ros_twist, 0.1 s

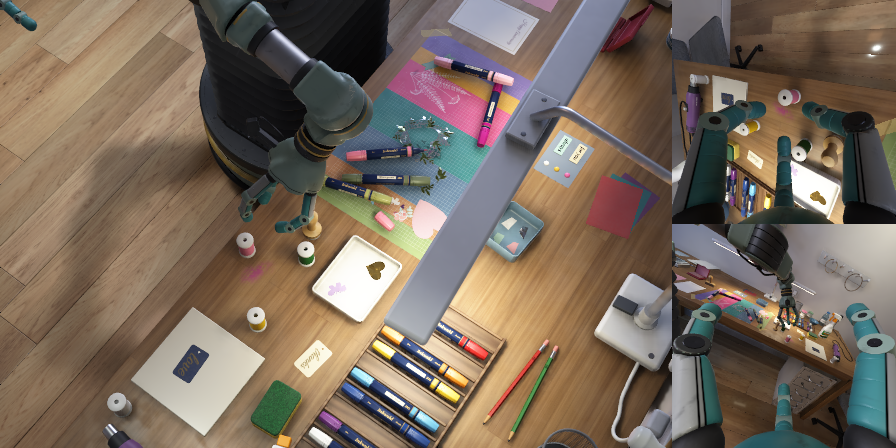R 540 -90 295, -13 99 -7, 99 12 -9, 142, tips 0 -82 147, 71 41 147, -71 41 147. L 580 387 104, 52 -24 -82, -74 -61 -28, 48, tips 0 32 147, 28 -16 147, -28 -16 146. Camera 1007 834 1251, -37 -27 -89, -58 81 0

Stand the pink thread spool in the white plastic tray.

right_twist: {linear: {x: 0.000, y: 0.000, z: 0.000}, angular: {x: 0.00, y: 0.00, z: 0.00}}
right_gripper: {position: 0.142}
right_thumb: {thumb_x: 0.000, thumb_y: 0.000, thumb_z: 0.000}
right_index: {index_x: 0.000, index_y: 0.000, index_z: 0.000}
right_middle: {middle_x: 0.000, middle_y: 0.000, middle_z: 0.000}
left_twist: {linear: {x: 0.086, y: -0.049, z: -0.121}, angular: {x: 0.00, y: 0.00, z: 0.00}}
left_gripper: {position: 0.048}
left_thumb: {thumb_x: 0.000, thumb_y: 0.000, thumb_z: 0.000}
left_index: {index_x: 0.000, index_y: 0.000, index_z: 0.000}
left_middle: {middle_x: 0.000, middle_y: 0.000, middle_z: 0.000}
